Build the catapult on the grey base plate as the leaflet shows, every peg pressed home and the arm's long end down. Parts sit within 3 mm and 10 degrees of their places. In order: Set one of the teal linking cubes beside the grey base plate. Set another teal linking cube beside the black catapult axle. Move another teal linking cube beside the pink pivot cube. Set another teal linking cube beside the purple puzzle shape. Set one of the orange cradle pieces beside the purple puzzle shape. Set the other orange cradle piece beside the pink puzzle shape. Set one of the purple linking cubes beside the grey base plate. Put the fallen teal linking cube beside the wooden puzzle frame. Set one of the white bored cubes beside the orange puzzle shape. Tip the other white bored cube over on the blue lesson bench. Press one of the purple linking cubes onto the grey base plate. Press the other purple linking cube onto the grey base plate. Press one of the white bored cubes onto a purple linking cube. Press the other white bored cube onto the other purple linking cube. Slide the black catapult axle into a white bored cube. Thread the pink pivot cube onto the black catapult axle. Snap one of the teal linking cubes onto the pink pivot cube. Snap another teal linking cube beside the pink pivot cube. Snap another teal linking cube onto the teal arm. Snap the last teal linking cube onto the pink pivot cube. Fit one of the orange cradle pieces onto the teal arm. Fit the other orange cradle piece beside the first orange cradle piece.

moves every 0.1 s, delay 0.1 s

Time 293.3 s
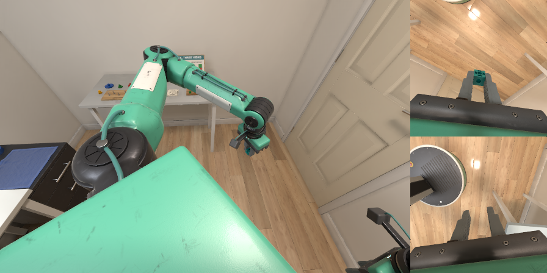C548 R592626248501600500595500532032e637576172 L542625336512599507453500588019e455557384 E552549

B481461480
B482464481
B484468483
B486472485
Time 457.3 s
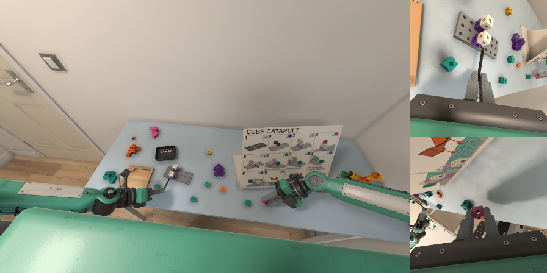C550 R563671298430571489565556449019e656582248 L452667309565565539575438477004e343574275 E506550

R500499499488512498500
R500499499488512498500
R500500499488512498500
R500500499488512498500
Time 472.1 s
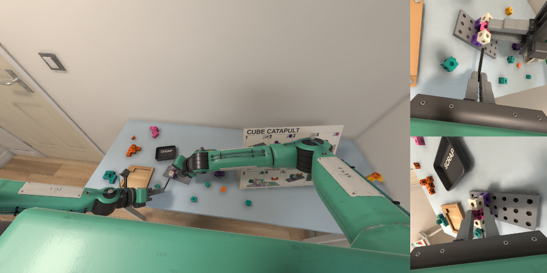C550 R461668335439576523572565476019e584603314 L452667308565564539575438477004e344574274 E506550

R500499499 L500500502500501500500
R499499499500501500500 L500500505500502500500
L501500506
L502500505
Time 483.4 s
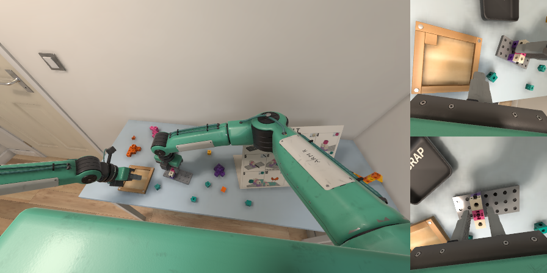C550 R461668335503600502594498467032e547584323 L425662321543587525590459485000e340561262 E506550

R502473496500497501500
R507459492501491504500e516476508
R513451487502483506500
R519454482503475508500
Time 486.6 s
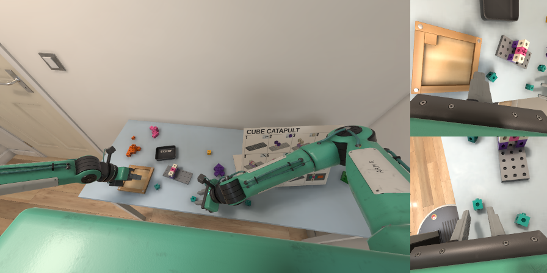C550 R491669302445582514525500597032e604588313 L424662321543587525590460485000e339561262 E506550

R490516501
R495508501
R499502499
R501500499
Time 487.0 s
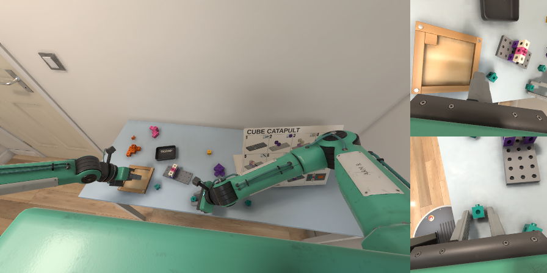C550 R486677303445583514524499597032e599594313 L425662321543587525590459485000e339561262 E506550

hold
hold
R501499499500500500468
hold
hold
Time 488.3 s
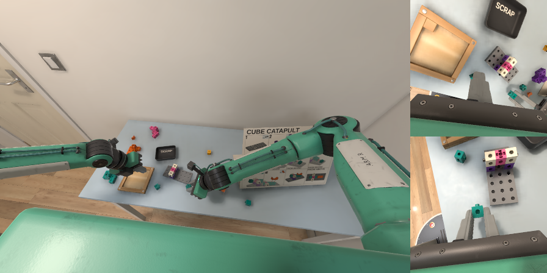C550 R479668317445582514528502596019e594584319 L433652326531594518589465529000e342561272 E506550

R479493538499504502500e475483511 L523497512486469506500
R483499525500502501500e477490508 L523501512488469507500
R485506513500501499500e478500505 L523505511489468507500
R489507506 L522510511491469507500
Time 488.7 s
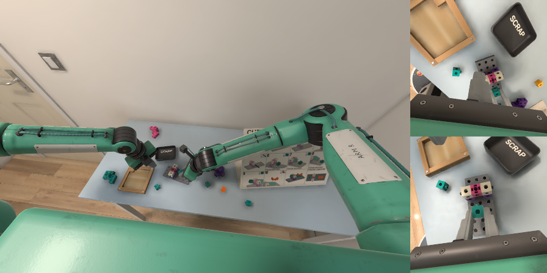C550 R470667331444582515533505594019e583577323 L443653331515598508568483572000e352561294 E506550

R495504502 L520515511492472507500
L516519508494478506500
L511522504497485505500
L507523501499492503500
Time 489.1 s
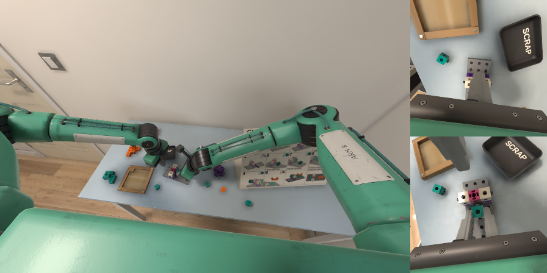C550 R468669332445582515534505594019e579579324 L450659335504600501540497592000e365565310 E506550

L505522499
L504521498
L505519498
L503514499
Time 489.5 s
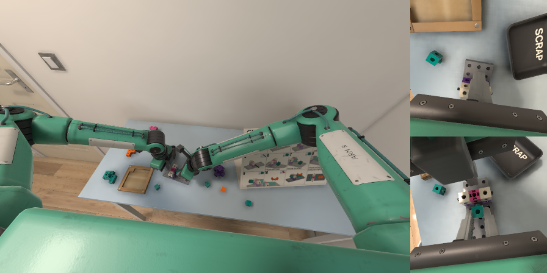C550 R468669332445582516534505594019e579579324 L452670335502600500533499594000e371571315 E506550

L502506498
L501500499
hold
hold
hold
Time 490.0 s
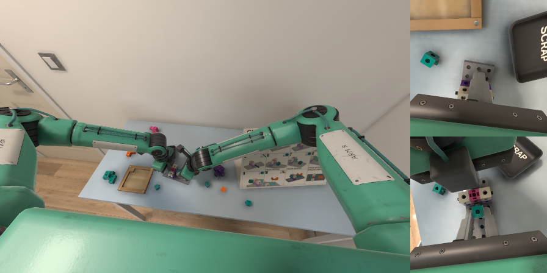C550 R468669332445582516534505594019e579579324 L453673335502600500533499594000e372574315 E506550

L501499499
L502501498
L503502497
L504503496500499501500
L504503497
L504502497
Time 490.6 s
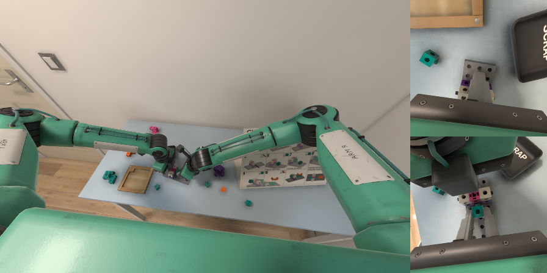C550 R468669332445582516534505594019e579579324 L454674335501600500532499595000e373574316 E506550

L503501498
L501502498
L501503499
L501502499
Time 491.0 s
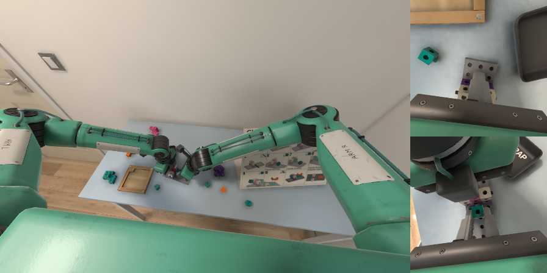C550 R468669332445582516534505594019e579579324 L455675334501600500532500595000e374575317 E506550

L501502499
L501499499
hold
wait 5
L500500499
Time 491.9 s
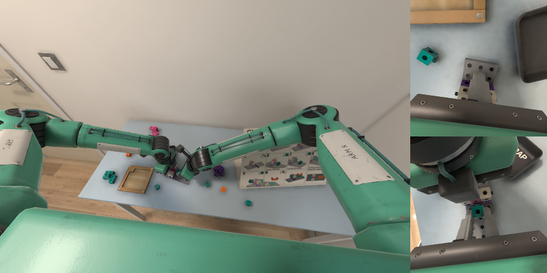C550 R468669332445582516534505594019e579579324 L455676334501600500532500595000e374576317 E506550

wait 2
R499500499500499499500
R498501499500499498500
R497500499
R498499499
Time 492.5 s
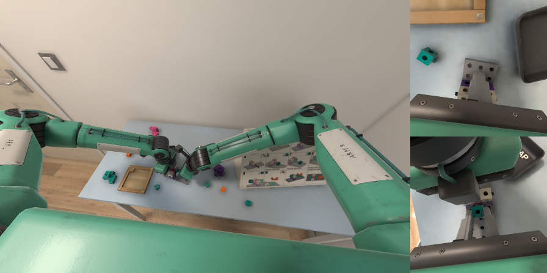C550 R467669332446583515533504594019e577578324 L455676334501600500532500595000e374576317 E506550

R499499499
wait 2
R500499499
R499499499500499501500
R499499499
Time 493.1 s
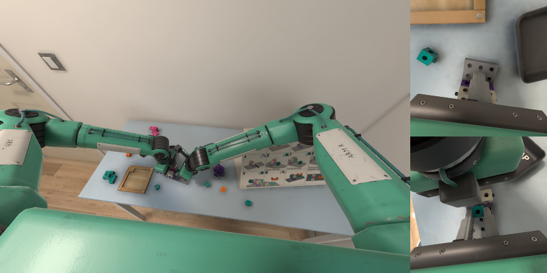C550 R466669332446583515533504594019e576578324 L455676334501600500532500595000e374576317 E506550

R499499500499500500500
R500499500498500500500
R500498499498500501500
R500499499498500501500
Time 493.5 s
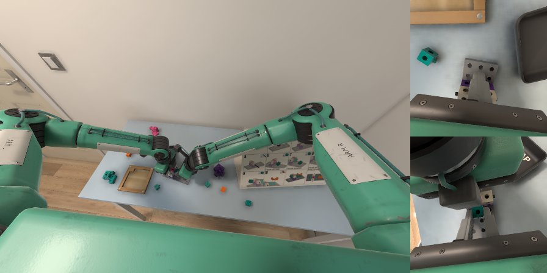C550 R466669333446583513532506595019e575577325 L455676334501600500532500595000e374576317 E506550

R500500498498500501500
R500501499
hold
hold
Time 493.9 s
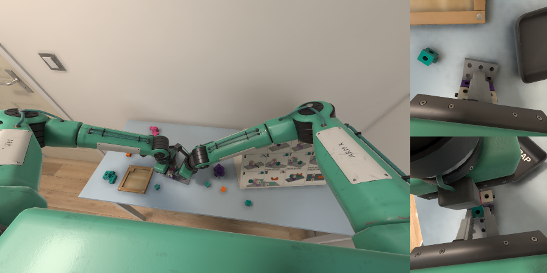C550 R465669333445582512532507595020e576576325 L454676335501600500532500595000e374576317 E506550

hold
hold
R502500499
R503499498
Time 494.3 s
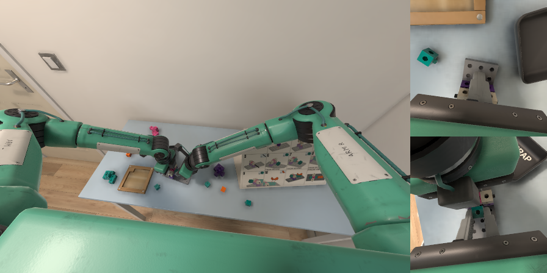C550 R465669333445582512532508594019e575576325 L454676334501600500532500595000e374576317 E506550

hold
hold
hold
hold
R501501499499500495500
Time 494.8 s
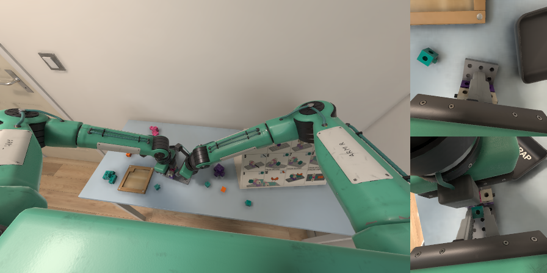C550 R466669332445583511532508594019e576576325 L455676334501600500532500595000e374576317 E506550

R501502499498500491500
R501501499499499493500
hold
hold
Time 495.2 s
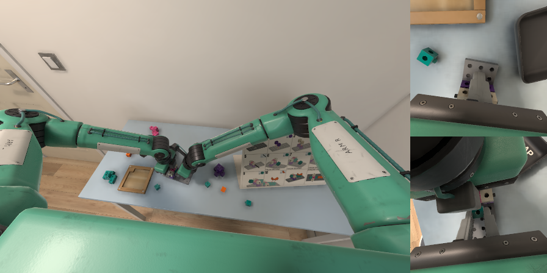C550 R466670332452587510532507594019e571571326 L455676334501600500532500595000e374576317 E506550

hold
hold
R500498499
R501497499499501499500
hold
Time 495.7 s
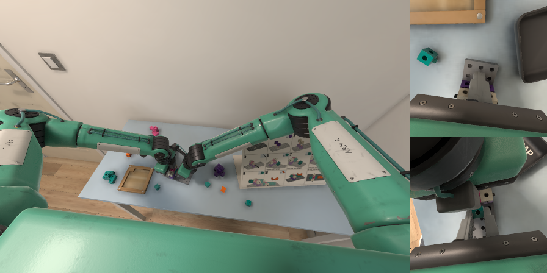C550 R466670332452587510532507594019e570571326 L455676334501600500532500595000e374576317 E506550

R501499499500500500500
hold
hold
hold
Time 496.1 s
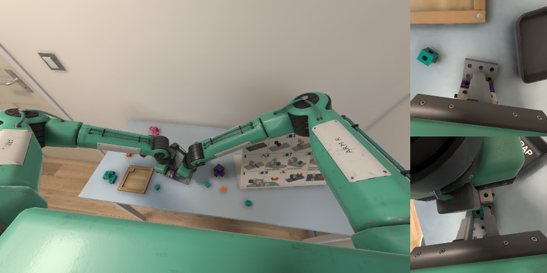C550 R467669333453588509533507594019e570570326 L455676334501600500532500595000e374576317 E506550

hold
R501499498
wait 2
R500500499
R499500499
R499499499
R499499500
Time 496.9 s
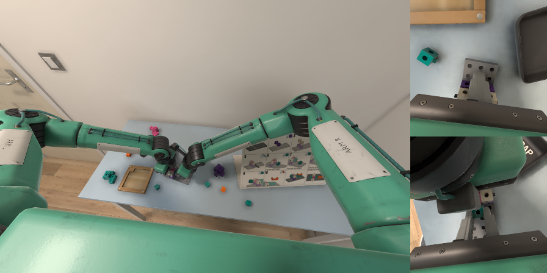C550 R466669332453588509533508594019e570571326 L455676334501600500532500595000e374576317 E506550

R500500500499500501500
R500500499498500501500
R500500499498500501500
R499499499
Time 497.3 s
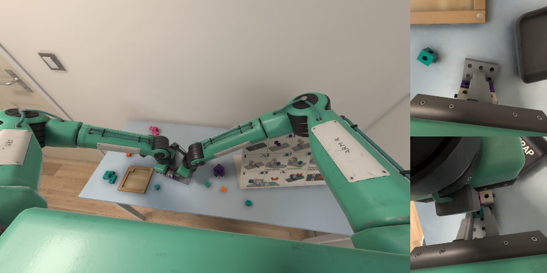C550 R466670333452588508533509594019e570571326 L455676334501600500532500595000e374576317 E506550

R499499499499500501500e496496501
Re496496501
hold
hold
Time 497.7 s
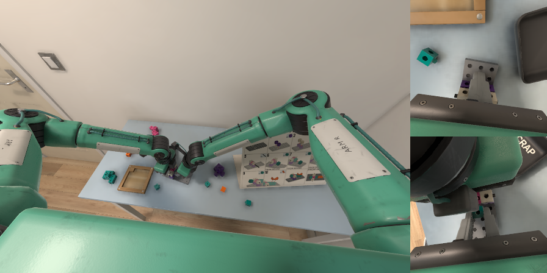C550 R466669333452587506532511594019e569569327 L455676334501600500532500595000e374576317 E506550

R502499498
R503499497
hold
hold
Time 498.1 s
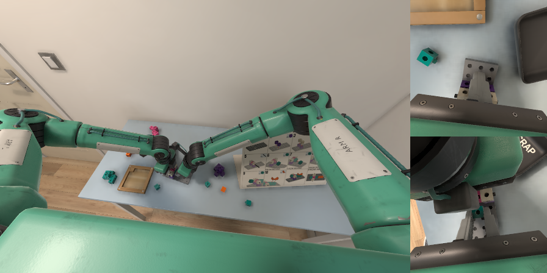C550 R466669332452587506532511594019e570569327 L455676334501600500532500595000e374576317 E506550

hold
R501499500502500499500
R502498500504500498500
hold
hold
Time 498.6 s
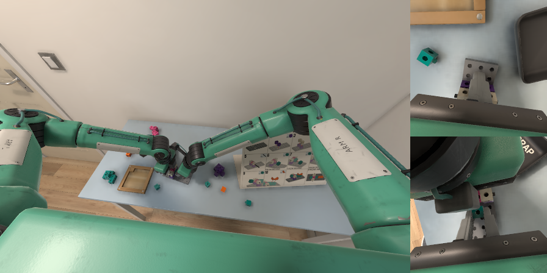C550 R467669332453588509532508594019e570569327 L455676334501600500532500595000e374576317 E506550

hold
R500500500
R499500500500499500500
hold
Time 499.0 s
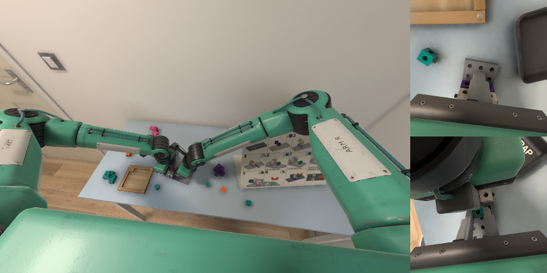C550 R466669333453588509532508594019e569569327 L455676334501600500532500595000e374576317 E506550

R499499500
R500498499499500501500
R500498499498500501500
R500499499498500501500
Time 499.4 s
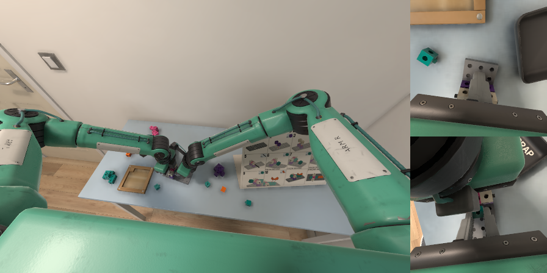C550 R466669333453588508532509594019e569569327 L455676334501600500532500595000e374576317 E506550

hold
hold
R499499499499500501500
R499499500498500501500
